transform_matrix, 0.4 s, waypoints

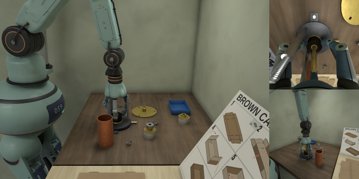R 359 5 849, 0 0 -100, 93 -38 0, 41, tips 0 -29 146, 26 15 146, -24 13 146. Camera 553 -808 1274, -13 93 -35, 99 14 0
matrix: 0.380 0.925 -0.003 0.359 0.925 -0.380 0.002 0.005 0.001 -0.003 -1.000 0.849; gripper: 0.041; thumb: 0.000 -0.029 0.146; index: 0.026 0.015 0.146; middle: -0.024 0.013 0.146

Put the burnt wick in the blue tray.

matrix: 0.380 0.925 -0.003 0.359 0.925 -0.380 0.002 0.005 0.001 -0.004 -1.000 0.887; gripper: 0.026; thumb: 0.000 -0.021 0.144; index: 0.014 0.008 0.142; middle: -0.012 0.008 0.142
